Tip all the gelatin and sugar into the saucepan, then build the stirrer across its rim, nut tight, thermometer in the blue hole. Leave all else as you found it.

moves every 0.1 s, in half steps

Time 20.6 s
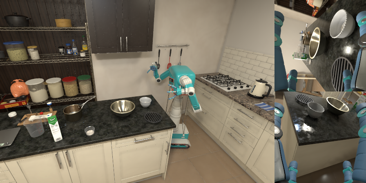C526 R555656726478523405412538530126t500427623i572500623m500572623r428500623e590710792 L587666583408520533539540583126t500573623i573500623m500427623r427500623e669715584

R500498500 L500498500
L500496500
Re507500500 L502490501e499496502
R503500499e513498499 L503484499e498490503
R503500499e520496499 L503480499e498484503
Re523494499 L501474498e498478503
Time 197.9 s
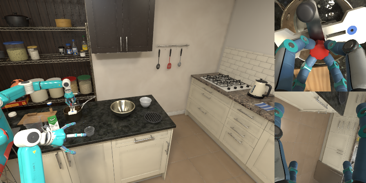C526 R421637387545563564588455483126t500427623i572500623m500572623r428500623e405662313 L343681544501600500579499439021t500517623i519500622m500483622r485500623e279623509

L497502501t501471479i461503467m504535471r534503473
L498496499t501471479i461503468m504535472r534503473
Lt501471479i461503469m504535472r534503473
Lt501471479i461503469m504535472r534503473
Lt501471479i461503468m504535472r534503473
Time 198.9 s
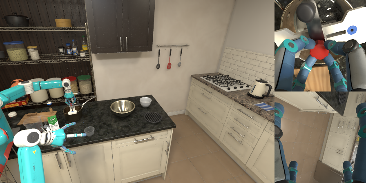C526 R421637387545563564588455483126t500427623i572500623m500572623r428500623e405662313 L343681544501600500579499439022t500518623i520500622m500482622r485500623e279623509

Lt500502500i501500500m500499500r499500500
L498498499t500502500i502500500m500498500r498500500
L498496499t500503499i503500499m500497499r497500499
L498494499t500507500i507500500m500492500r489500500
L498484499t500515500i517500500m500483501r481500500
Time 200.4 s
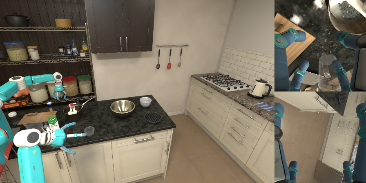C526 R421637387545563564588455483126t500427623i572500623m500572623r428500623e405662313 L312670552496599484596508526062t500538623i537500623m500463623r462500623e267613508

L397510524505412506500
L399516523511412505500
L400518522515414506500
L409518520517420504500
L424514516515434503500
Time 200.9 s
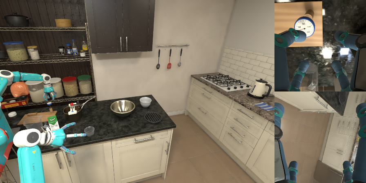C526 R421637387545563564588455483126t500427623i572500623m500572623r428500623e405662313 L286675558501600496548503588062t500538623i537500623m500463623r462500623e251600501

L444510510511452502500
L469506506506472502500
L486502503502488501500
hold
L497498501500500500500
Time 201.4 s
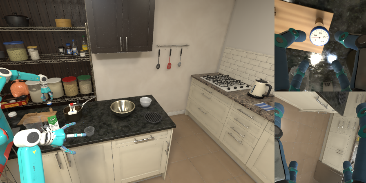C526 R421637387545563564588455483126t500427623i572500623m500572623r428500623e405662313 L280676560500600500531500595062t500538623i537500623m500463623r462500623e250595499

hold
hold
L499500497t500496500i496500500m500505500r505500500
L499506497
L498514499t500496500
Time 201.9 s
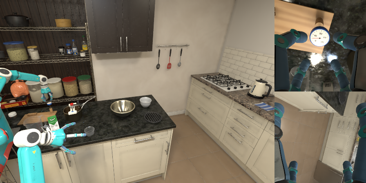C526 R421637387545563564588455483126t500427623i572500623m500572623r428500623e405662313 L280678560500600500531500595055t500534623i534500623m500466623r466500623e250595500

L498524499t500494499i490500498m500510498r509500498
L498530499t500499500i499500500m500501500r501500500
L498532499t500494499i492500498m500508498r509500498
L498528499502500501500t500502501i503500501m500496501r497500501
L500526500t500502501
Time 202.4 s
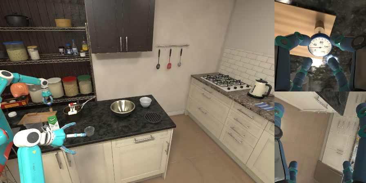C526 R421637387545563564588455483126t500427623i572500623m500572623r428500623e405662313 L279686559499600500531500595046t500531623i529500622m500471622r471500622e250600501

L500520500m500495501
L500514500
L498508499
L498504499
hold
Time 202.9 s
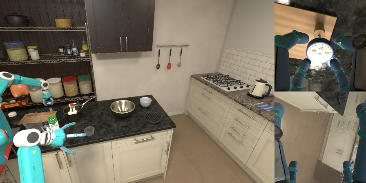C526 R421637387545563564588455483126t500427623i572500623m500572623r428500623e405662313 L279690559499600500531500595052t500533623i532500623m500467623r467500623e250603502

hold
hold
Lt500494500i495500500m500505500r505500500
hold
Lt500494500m500505500r505500500
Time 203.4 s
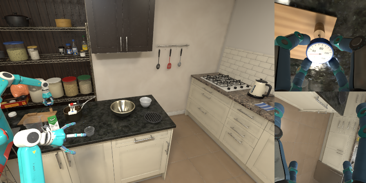C526 R421637387545563564588455483126t500427623i572500623m500572623r428500623e405662313 L279690559499600501531500595044t500528623i529500623m500471623r471500623e250603502

Lt500494500i495500500m500505500r505500500
Lt500494500i495500500m500505500r505500500
Lt500497500i495500500m500502500r505500500
Lt500498499i498500499m500502499r502500499
Lt500492496i490500496m500512496r510500496
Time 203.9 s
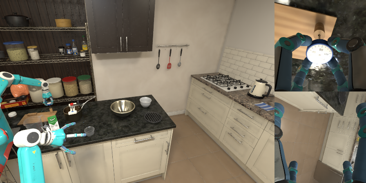C526 R421637387545563564588455483126t500427623i572500623m500572623r428500623e405662313 L279690559499600501531500595039t500525624i526500623m500473623r474500623e250603502

Lt500486494i481500492m500520492r518500492
Lt500483492i476500489m500525489r523500489
L498496499i477500489m500524489
L498494499
L500486500
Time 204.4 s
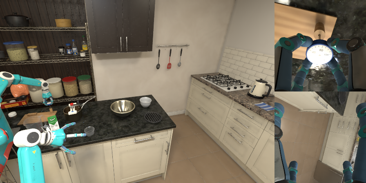C526 R421637387545563564588455483126t500427623i572500623m500572623r428500623e405662313 L279689559499600500531500595036t500523623i525500623m500474623r476500623e250603502

L500478500
L500468500
L498460499
L498456499
L498456499497500501500
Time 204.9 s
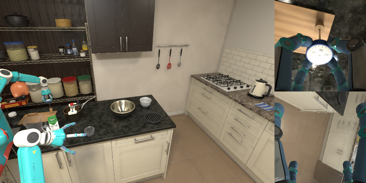C526 R421637387545563564588455483126t500427623i572500623m500572623r428500623e405662313 L279680560499600500531500595036t500523623i525500623m500474623r476500623e250597500

L504458498
L515460496
L533462487
L555466477
L571470471500502500500
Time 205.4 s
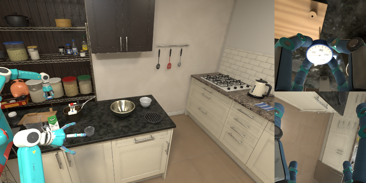C526 R421637387545562564588455483126t500427623i572500623m500572623r428500623e405662313 L289670556499600499531501595036t500523623i525500623m500474623r476500623e251593499

L581472466500504500500
L586474462
L588472463501502498500
L590472464501504498500
L590472464
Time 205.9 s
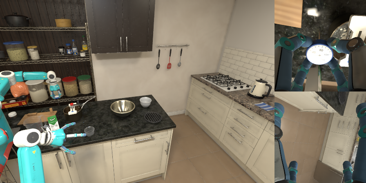C526 R421637387545563564588455483126t500427623i572500623m500572623r428500623e405662313 L311664547500600500534501594036t500523623i525500623m500474623r476500623e255601503

L588474463500504500500
L588476461
L585482457500504500500
L584486456501506498500
L575492457499506497500
